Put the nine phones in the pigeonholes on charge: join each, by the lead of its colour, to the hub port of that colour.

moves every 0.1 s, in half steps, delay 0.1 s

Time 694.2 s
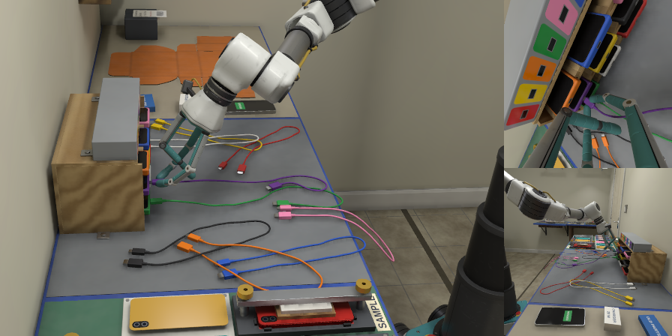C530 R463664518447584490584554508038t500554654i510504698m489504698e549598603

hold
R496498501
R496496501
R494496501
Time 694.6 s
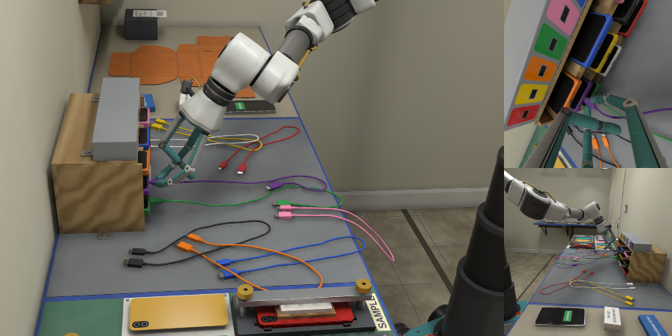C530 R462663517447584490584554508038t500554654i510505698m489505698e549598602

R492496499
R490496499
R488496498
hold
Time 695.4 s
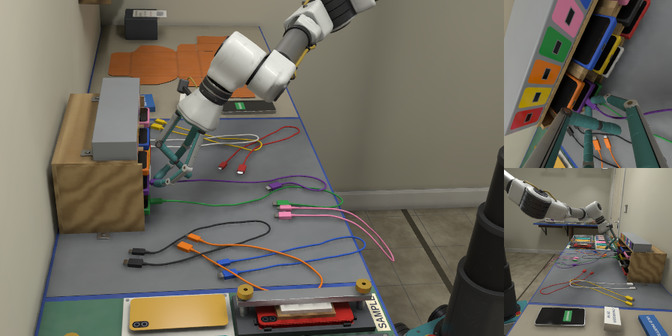C530 R461663517447584490584553508039t500554654i510507699m489507698e548597601

hold
hold
hold
Ri505503500m495503500
Ri509505500m491505500
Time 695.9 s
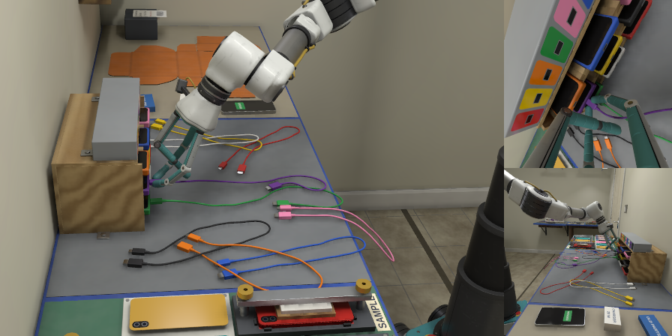C530 R460663517447584490584553508040t500554654i511508699m490508699e548597601

Ri511506500m489506500
Ri504502500m495502500
Ri498498501m502498501
R504496501500500500500i495496501m505496501
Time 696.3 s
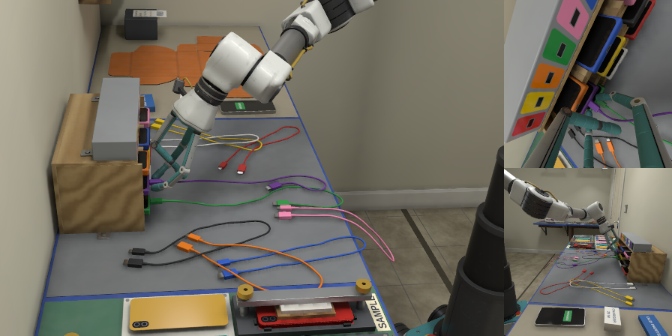C530 R459663517447584490584554508054t500554654i519513699m480513699e548597601

hold
Rm502498500
hold
hold
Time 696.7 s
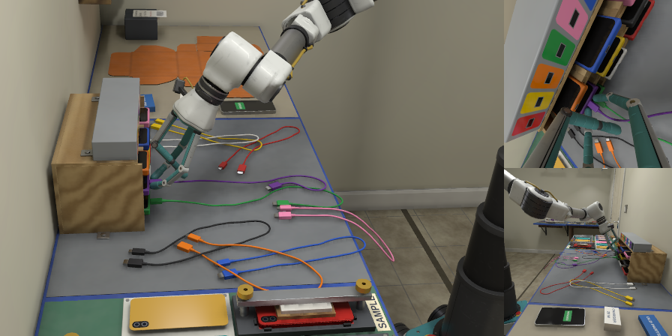C530 R459663517447584490584554508047t500554654i515509700m485509699e548597601

R508494499
R512492500
R523486503
R535478505
R561466513500498500500
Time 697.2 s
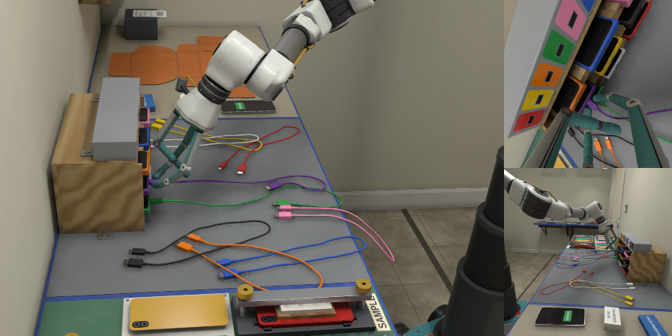C530 R461662518447584490584554508047t500554654i515509700m485509699e548597602

R581458527500494500500
R591464553500482500500
R589478582500470502500
R578492604500460502500
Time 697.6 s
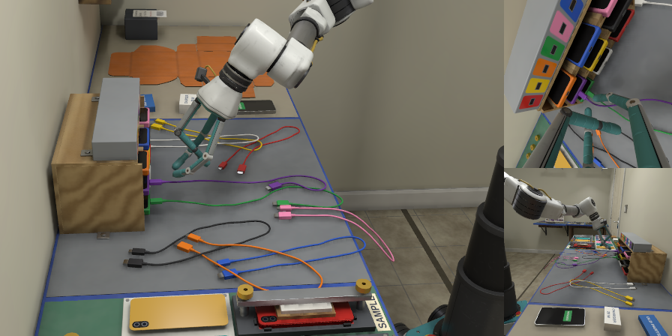C530 R473657523447584487583554514046t500554654i515509700m485509699e550596616

R569504615500456502500
R562510618500454502500
R560512619501452504500
R558512619501452504500
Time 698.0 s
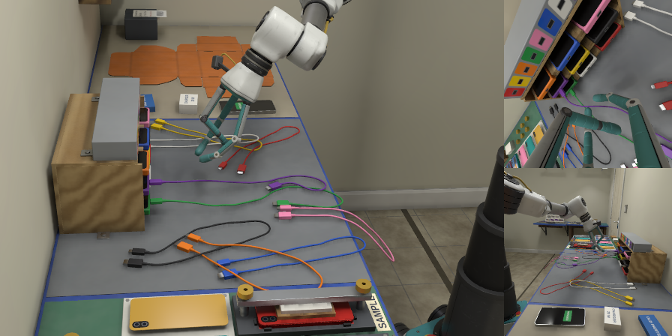C530 R483658540450583475577556532046t500554654i515509700m485509699e557589641

R558512619500450502500
R556512619500450502500
R554514619502450502500
R550520618500452502500
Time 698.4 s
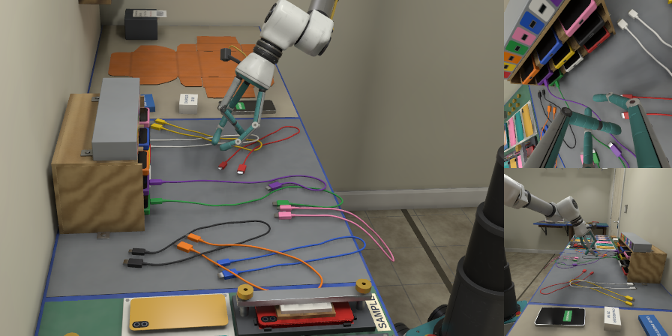C530 R490660555456583465567556549046t500554654i515509700m485509699e563578656

R539526614500454502500
R521532600500458502500
R504538582500464502500
R491536560500474502500
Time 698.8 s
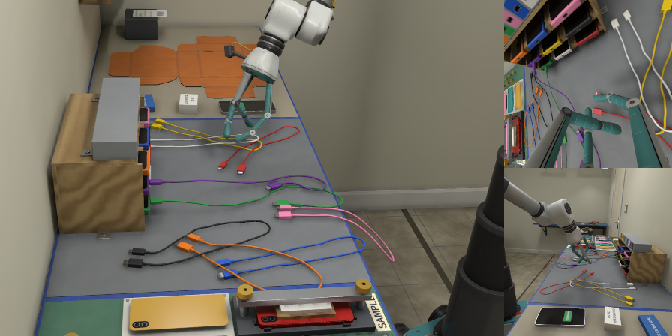C530 R496666572465582455551557564046t500554654i515509700m485509699e571562669

R486532542500480502500
R488524528500486502500
R493518519500490502500
R496510511
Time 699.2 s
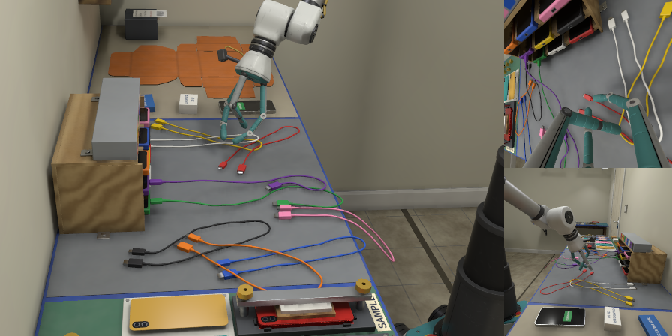C530 R494670578469582452544557569046t500554654i515509700m485509699e571561669

R499506506
hold
hold
hold
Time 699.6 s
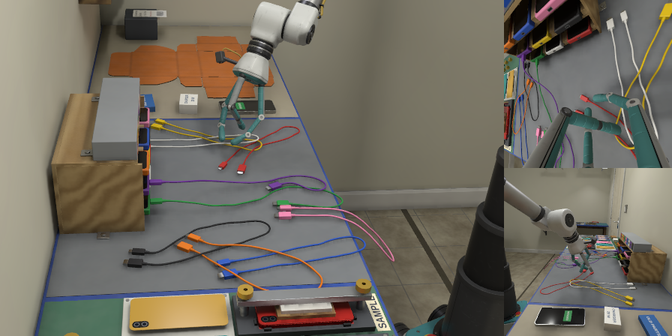C530 R494671579469582451544558569046t500554654i515509700m485509699e571562669

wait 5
R506498497
hold
hold
hold
R502504486
R500512474
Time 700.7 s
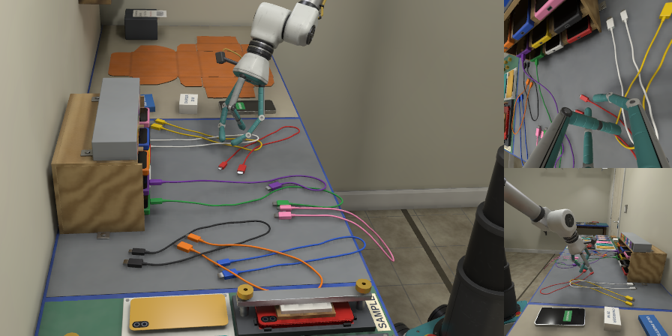C530 R494671579469582451544557569046t500554654i515509700m485509699e571562669

R500522456
R498530444
R498536446
R498538456
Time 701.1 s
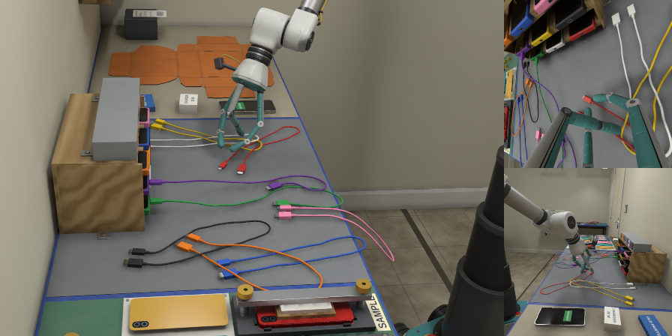C530 R493675573469582451544557569046t500554654i515509700m485509699e568568665

R500534472
R502530486
R505526493
R504522497
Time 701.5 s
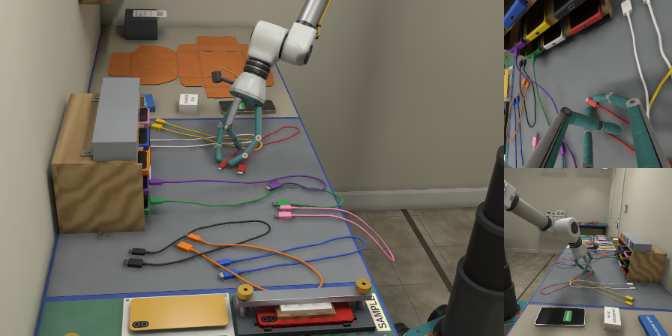C530 R492680569469582451544557569046t500554654i515509700m485509699e567573662

R504516499
R504516497i501502501m500502501
Ri502504502m501504502
Ri503507503m501507503
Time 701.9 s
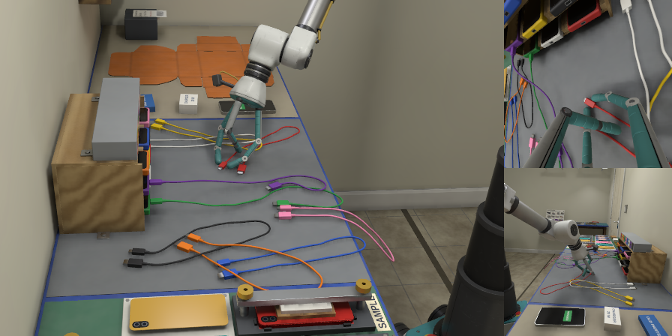C530 R492682569469582451543558569044t500554654i515506698m484506698e567574662

Ri503509504m501510504
Ri504512504m500512504
Ri503513504m499514504
hold
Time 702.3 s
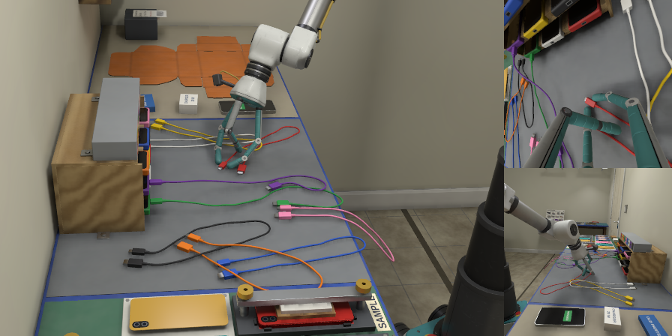C530 R493681569469581451543558569045t500554654i515508700m486508700e567574662

Ri490494499m511493498
Ri478487491m521486491
hold
Ri486499495m514497495
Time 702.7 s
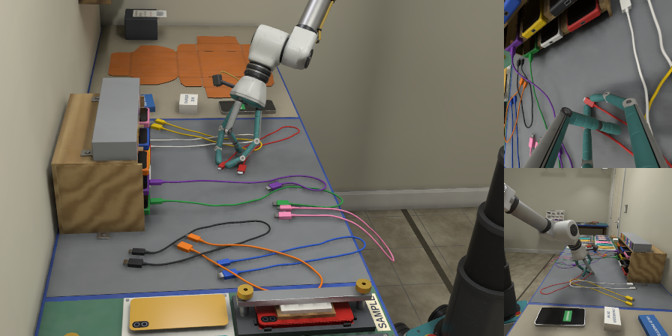C530 R493683569469582451543558569036t500554654i511500698m490499698e567575662

Ri487503497m515500496
hold
Rm515499495
Ri488502498
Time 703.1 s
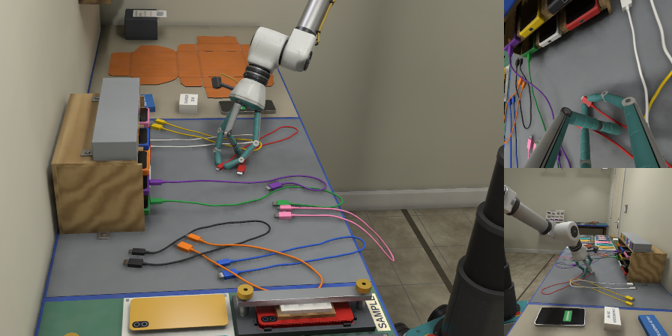C530 R492683569469582451543558569037t500554654i511499697m490498698e567575662

Rm516497494
Rm516496494
hold
hold
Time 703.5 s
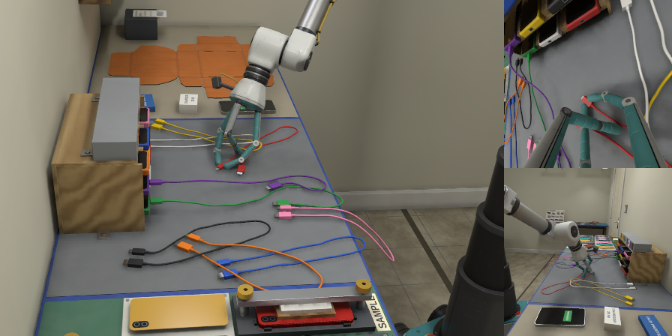C530 R492683569469582451543558569037t500554654i511499697m490497697e567575662

hold
Ri511506500m488507500
Ri511506499m491506498
Ri511506498m491506497
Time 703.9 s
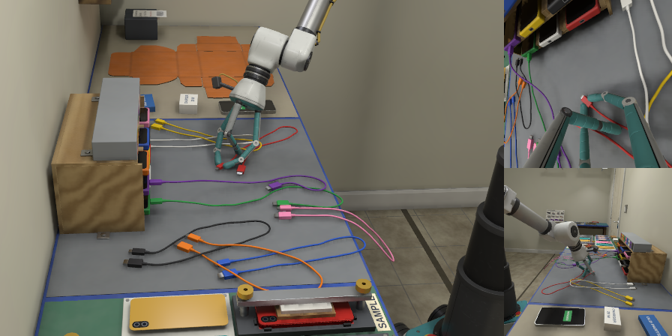C530 R492683569469582451543558569038t500554654i511500696m489497697e567575661

Ri514509501m488508499
Ri514511504m485510503
Ri509510505m487510505
Ri500506505m496506505
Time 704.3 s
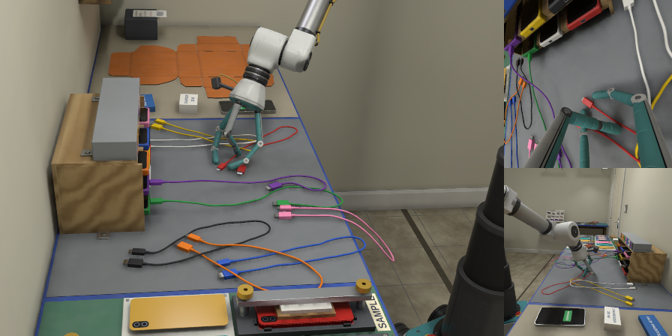C530 R492683568469581451543558569053t500554654i522505695m478503694e567575661

Ri494502504m503502504
Ri490500504m509500504
Ri489500503m511499503
Ri489502501m512499501
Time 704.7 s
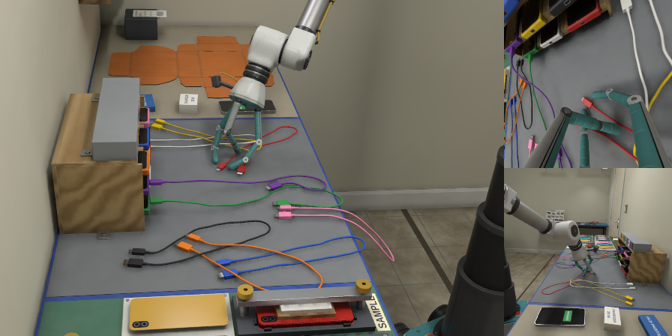C530 R492682569469582451543558569047t500554654i517502699m480502699e567574662

Ri493505499m508502499
Ri500509497m501505497
Ri505512497m492508497
Ri505512497m491506497
